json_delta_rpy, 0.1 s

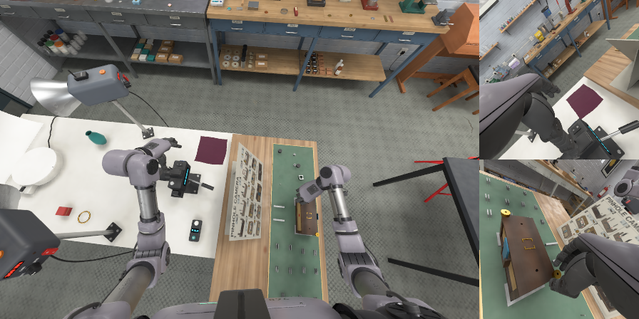R 310 -330 116, 0 0 -100, -51 86 0, 24, tips 15 27 124, 22 66 126, 5 66 126, -11 40 66, -27 38 59. L 480 270 319, 0 0 -100, -94 34 0, 96, tips 15 12 123, 26 -105 124, 5 -106 125, -16 -106 122, -40 -102 103. Base. Head -3 69. Camera 216 -3 939, 36 -2 -93, -5 -100 0

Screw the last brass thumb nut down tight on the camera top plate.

{"right": {"position": {"x": 0.8, "y": 0.4, "z": -0.9}, "grip": 0.21, "thumb": {"thumb_x": 0.0, "thumb_y": 2.2, "thumb_z": 1.0}, "index": {"index_x": 0.1, "index_y": -5.0, "index_z": 0.0}, "middle": {"middle_x": 0.0, "middle_y": -3.9, "middle_z": 0.0}}}
